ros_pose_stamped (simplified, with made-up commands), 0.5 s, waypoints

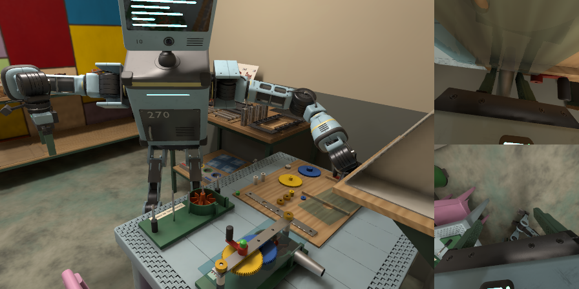R 393 -389 932, 1 0 -100, -81 -58 -1, 110. L 395 763 746, -27 66 -70, -93 -38 0, 41. Base. Camera 1263 96 1308, -91 9 -40, 9 100 2
right_pose: {position: {x: 0.3931, y: -0.3891, z: 0.9315}, orientation: {x: -0.889, y: 0.457, z: -0.004, w: 0.002}}
right_gripper: {position: 0.1100}
left_pose: {position: {x: 0.3947, y: 0.7630, z: 0.7463}, orientation: {x: -0.766, y: 0.515, z: 0.318, w: 0.216}}
left_gripper: {position: 0.0411}
base: {forward: 0.0000, left: 0.0000, turn_left: 0.000}

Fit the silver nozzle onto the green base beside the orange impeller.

right_pose: {position: {x: 0.3934, y: -0.3885, z: 0.9315}, orientation: {x: -0.889, y: 0.457, z: -0.004, w: 0.001}}
left_pose: {position: {x: 0.3948, y: 0.7629, z: 0.7439}, orientation: {x: -0.766, y: 0.517, z: 0.318, w: 0.212}}
left_gripper: {position: 0.0201}
base: {forward: -0.0001, left: 0.0001, turn_left: 0.000}
